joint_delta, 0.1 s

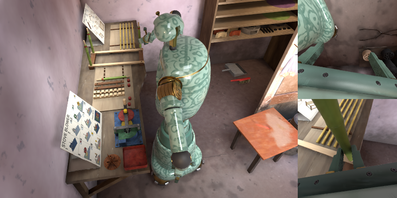R joints 40 94 -81 91 12 -42 -46, 368 -732 928, 53 -63 -57, -76 -65 1, 21. L joints -24 62 -67 97 -14 -36 103, -22 361 636, 6 -4 -100, 8 100 -4, 110. Torso joints 376. Base. Camera 29 989 2020, 12 -67 -73, -99 -12 -4

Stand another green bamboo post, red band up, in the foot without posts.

R498493498493493501507479 B500500500
